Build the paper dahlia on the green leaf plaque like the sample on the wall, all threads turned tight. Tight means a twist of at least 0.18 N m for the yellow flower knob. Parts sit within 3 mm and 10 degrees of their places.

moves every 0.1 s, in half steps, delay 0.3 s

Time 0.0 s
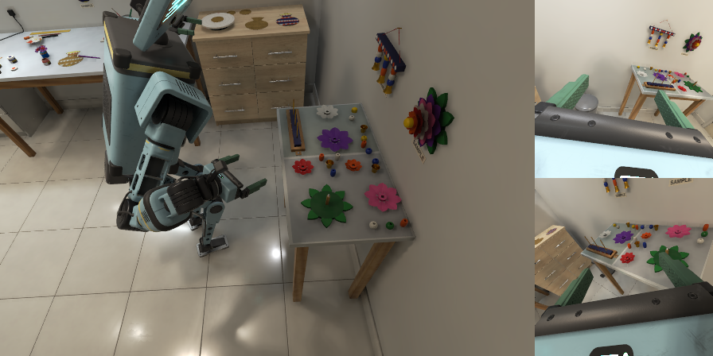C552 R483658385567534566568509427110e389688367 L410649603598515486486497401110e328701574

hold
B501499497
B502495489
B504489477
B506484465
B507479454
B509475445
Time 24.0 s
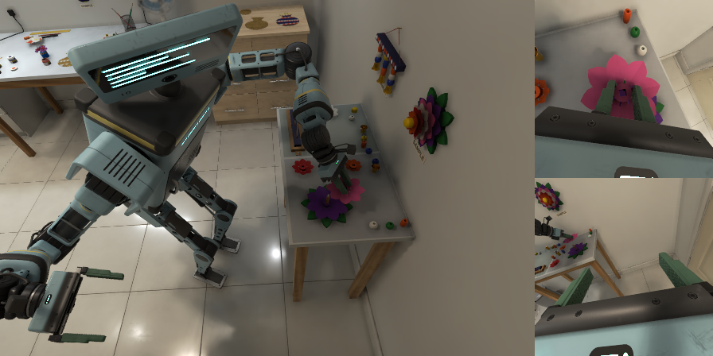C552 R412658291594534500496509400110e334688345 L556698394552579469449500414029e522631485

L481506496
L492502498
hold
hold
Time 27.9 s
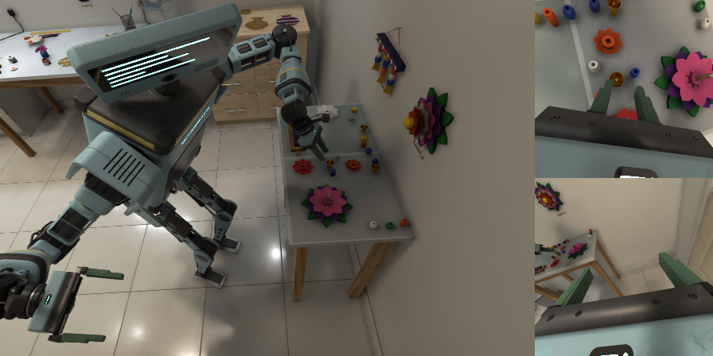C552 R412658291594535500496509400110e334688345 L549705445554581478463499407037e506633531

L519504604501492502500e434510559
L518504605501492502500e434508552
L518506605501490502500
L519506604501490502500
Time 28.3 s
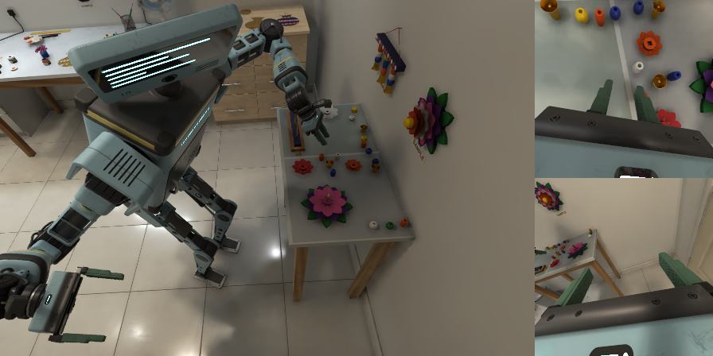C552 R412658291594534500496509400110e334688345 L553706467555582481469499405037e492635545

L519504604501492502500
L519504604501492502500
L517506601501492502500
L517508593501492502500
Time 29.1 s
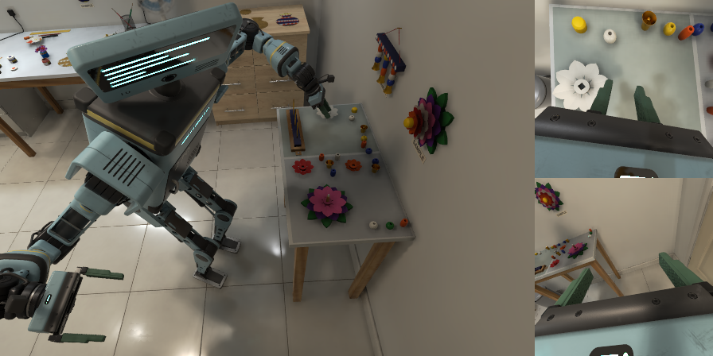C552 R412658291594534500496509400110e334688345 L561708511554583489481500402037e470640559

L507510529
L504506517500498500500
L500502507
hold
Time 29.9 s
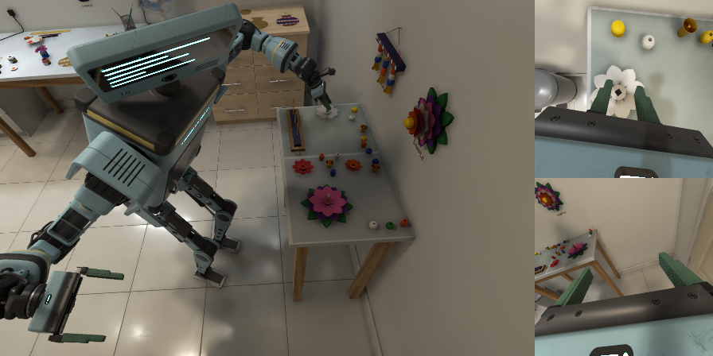C552 R412658291594535500496509400110e334688345 L564711524554584491485500401037e467640560

L500532507
L500526504
L501520502
L500514500
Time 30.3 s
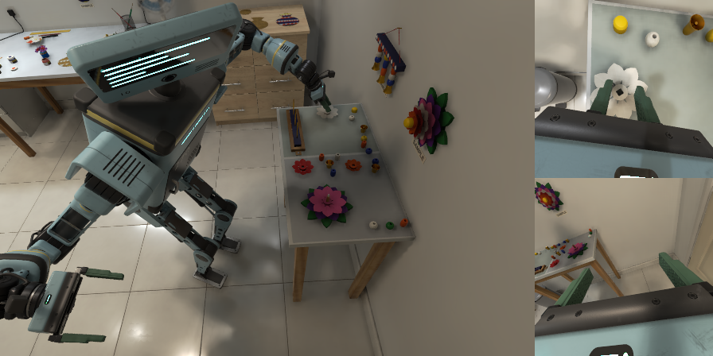C552 R412658291594535500496509400110e334688345 L564715525554584492486500401037e469640559

L500508500
L500506500
hold
hold
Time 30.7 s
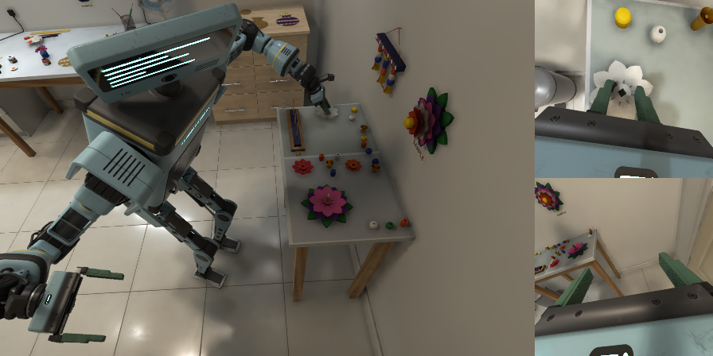C552 R412658291594535500496509400110e334688345 L564718525554584492486500401037e470640558

L500500500500498500490
hold
L500500500500500500500
hold
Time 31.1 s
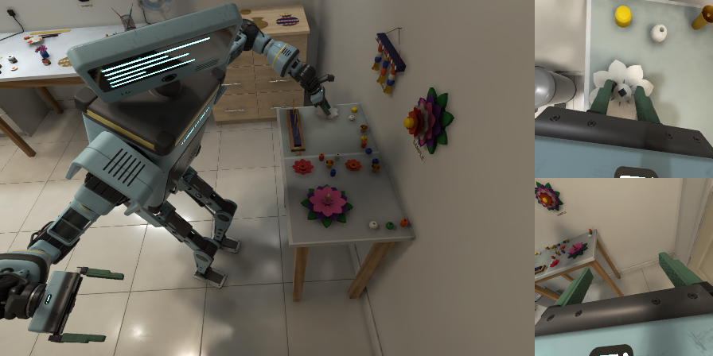C552 R412658291594535500496509400110e334688345 L564719525554584493487500401037e470640558

hold
hold
hold
hold
L500482500500500500497
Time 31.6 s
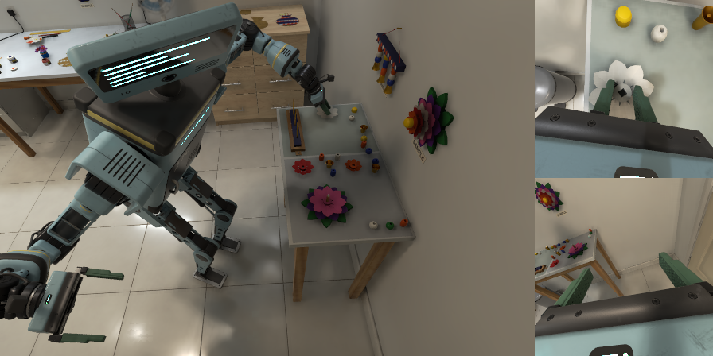C552 R412658291594535500496509400110e334688345 L564719525554584493487500401029e470640558

L498462497
L498450478500504500500
L497448454500508500500
L493462426500512500500
L490480404500516500500
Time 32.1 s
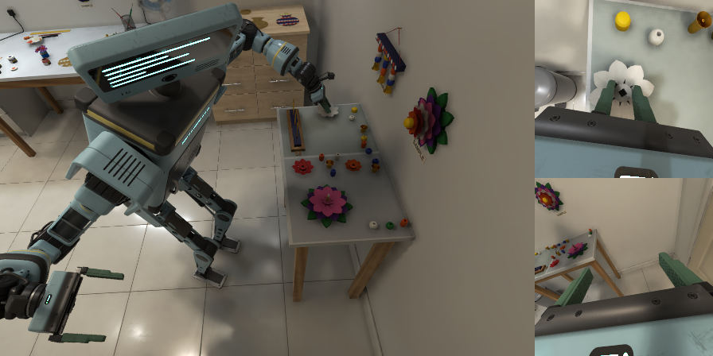C552 R412658291594535500496509400110e334688345 L564715525554584493487500401029e469640559

L488490393500518500500
L488492393500518500500
L488490393500518500500
L488490393500518500500e556484473
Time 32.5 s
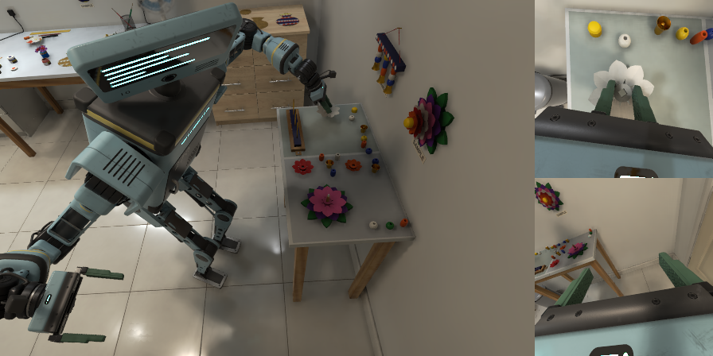C552 R412658291594535500496509400110e334688345 L562707510553584488478500402029e471639558

L488490393500518500500e558482465
L488488393500518500500
L487494394498518501500
L488490393498518501500
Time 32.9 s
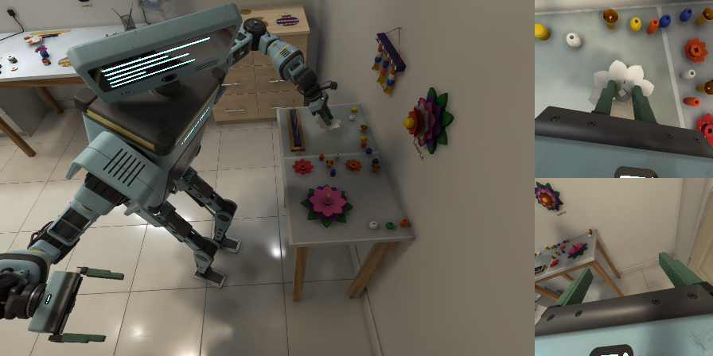C552 R412658291594535500496509400110e334688345 L559705485551584481464500407029e485636551

L487490394500518500500e561488444
L487490394500518500500e561480439
L488490393500518500500
L489490395500518500500
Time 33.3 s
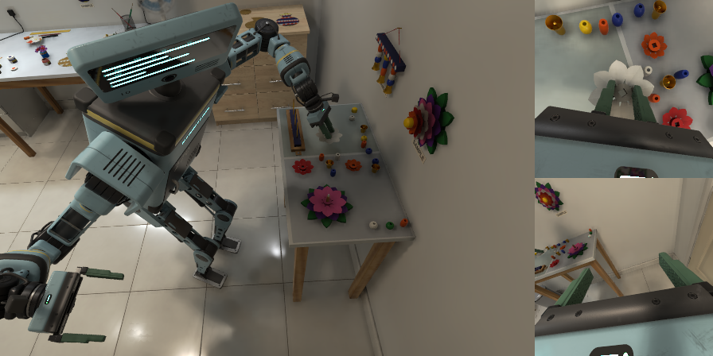C552 R412658291594535500496509400110e334688345 L556703462548584474452500412029e497634540

L488488393500518500500
L487492394500518500500e547490425
L488492396500518500500e542490421
L488490396498516501500e538492418
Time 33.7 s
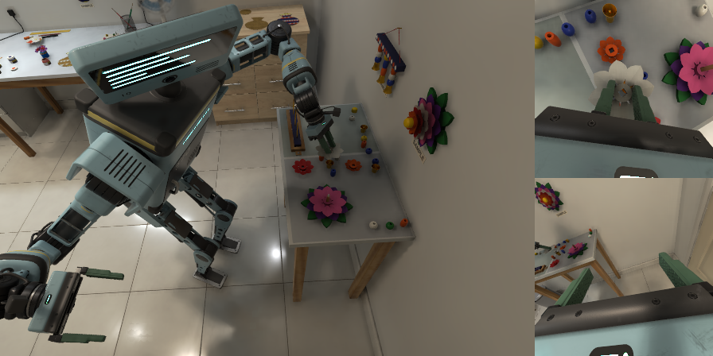C552 R412658291594535500496509400110e334688345 L553701439544584468441500419029e509632525

L487492399498516501500e532494420
L489494405499516498500e526494422
L491492413499516498500
L489504424500514500500
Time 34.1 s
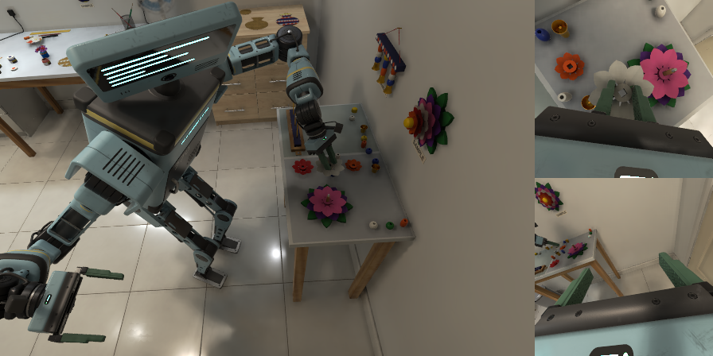C552 R412658291594535500496509400110e334688345 L550699416539584463431499428029e517630507

L493502438500510500500
L495504456500508500500
L496504472
L496504483500504500500
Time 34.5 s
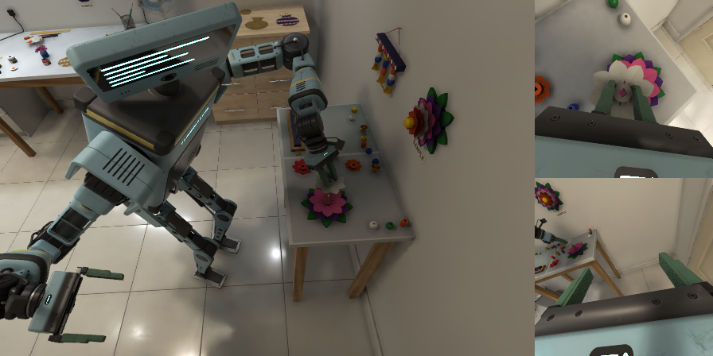C552 R412658291594535500496509400110e334688345 L548698399535584459424500435029e520630496

L500502493
hold
hold
hold
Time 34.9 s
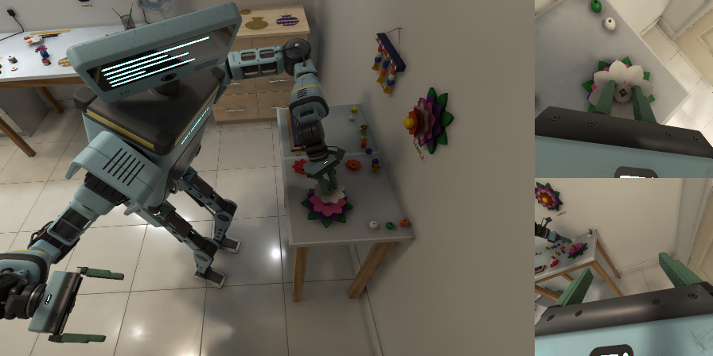C552 R412658291594535500496509400110e334688345 L547699392533584457421500438029e521631490

L497510499497500499500
L496520498
L497526499
L500524500
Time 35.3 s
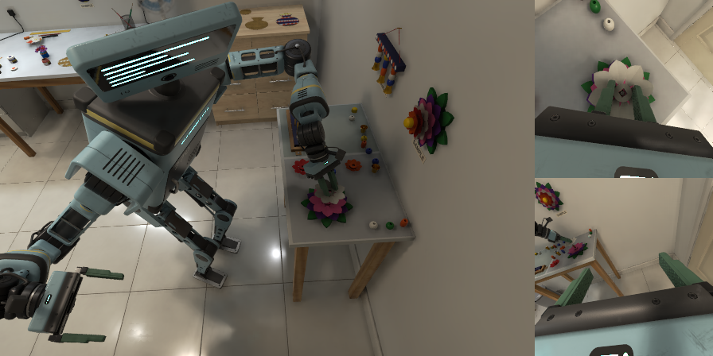C552 R412658291594535500496509400110e334688345 L547700392533584457421500438029e521632490

L500528500e502510492
L500528500
L499528498
L500522500
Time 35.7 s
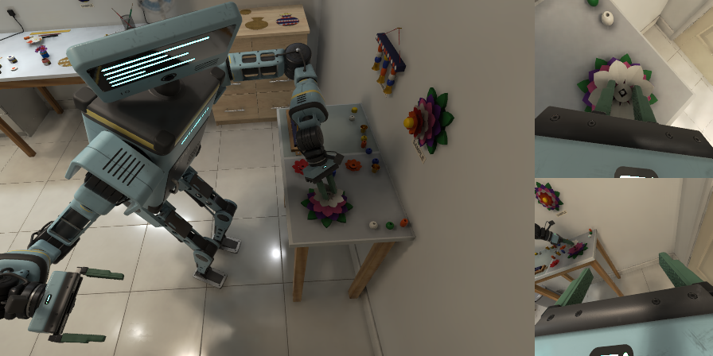C552 R412658291594535500496509400110e334688345 L546705392533584456421499438029e521634489

L500518500
L500512500
hold
hold
